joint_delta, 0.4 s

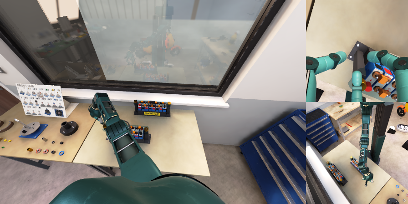R joints -69 58 39 31 -72 127, 245 599 1007, 0 0 -100, 49 -87 0, 38, tips 0 -30 152, 25 15 152, -20 12 151. Torso joints 754. Base. Head 34 46. Camera 95 46 1651, 58 39 -72, 56 -83 0

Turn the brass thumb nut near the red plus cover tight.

R518451602500444511504t500500500i500499500m494504502 B500500500
